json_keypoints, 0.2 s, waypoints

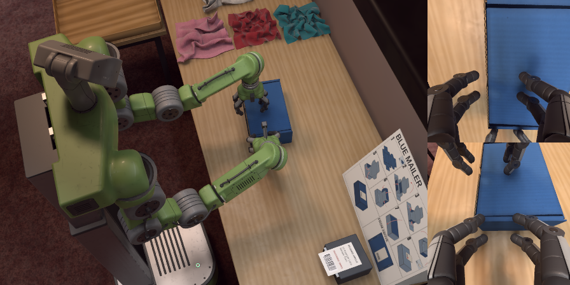R 523 43 845, 14 67 -73, 98 -20 1, 42, tips 19 -29 147, 18 29 147, -18 27 146, -18 -27 147. L 531 180 863, -1 1 -100, 98 -21 -1, 61, tips 18 39 147, 18 -39 146, -18 -39 146, -18 39 147. Base. Camera 192 -796 2398, 9 50 -86, 94 -33 -9
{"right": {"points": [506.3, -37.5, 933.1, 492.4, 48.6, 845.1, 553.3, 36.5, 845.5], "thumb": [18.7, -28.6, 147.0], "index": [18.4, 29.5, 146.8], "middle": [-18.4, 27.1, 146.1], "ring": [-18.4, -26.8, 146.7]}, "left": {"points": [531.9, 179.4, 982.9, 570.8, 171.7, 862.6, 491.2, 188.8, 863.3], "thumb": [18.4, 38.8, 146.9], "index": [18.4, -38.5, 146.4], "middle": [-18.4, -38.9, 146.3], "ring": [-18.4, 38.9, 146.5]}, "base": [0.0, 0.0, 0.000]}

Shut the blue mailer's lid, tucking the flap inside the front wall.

{"right": {"points": [491.1, -44.7, 970.1, 505.7, 29.1, 876.0, 525.1, 24.4, 877.5], "thumb": [18.5, -6.2, 139.8], "index": [18.4, -0.4, 136.8], "middle": [-18.4, -0.8, 136.3], "ring": [-18.4, 2.0, 136.6]}, "left": {"points": [532.6, 180.1, 1016.2, 571.6, 172.2, 895.9, 491.9, 189.4, 896.5], "index": [18.4, -37.6, 146.4], "middle": [-18.4, -39.1, 146.2], "ring": [-18.4, 37.8, 146.6]}, "base": [-0.1, 0.6, 0.000]}
